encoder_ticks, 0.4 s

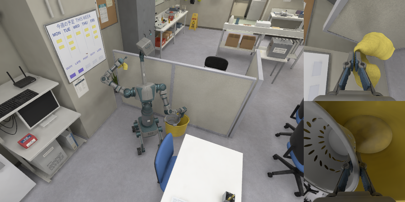R joints -15 3 66 84 -141 93 -72, -14 -492 335, -1 34 -94, -1 -94 -34, 6. L joints 134 50 -66 110 70 -91 -7, 591 217 1130, 86 -5 -50, -47 -46 -76, 2. Torso joints 123. Base. Camera -1522 340 2197, 73 -20 -66, -27 -96 -1
1877,2080,2798,3003,445,3103,1230,6,3570,2612,1297,3298,2841,1013,1964,2,123,0,0,2048

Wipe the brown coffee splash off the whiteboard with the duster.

1874,2079,2800,3014,449,3115,1233,0,3566,2625,1301,3303,2845,1020,1959,0,123,16,-29,1992
